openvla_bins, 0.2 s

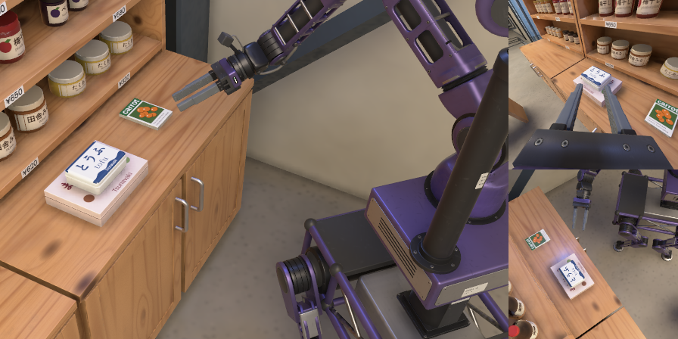R -165 -154 1418, -87 50 -3, -32 -52 79, 40. Camera 1097, 8 -72 -69

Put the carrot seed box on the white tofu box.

114 115 155 131 153 139 128
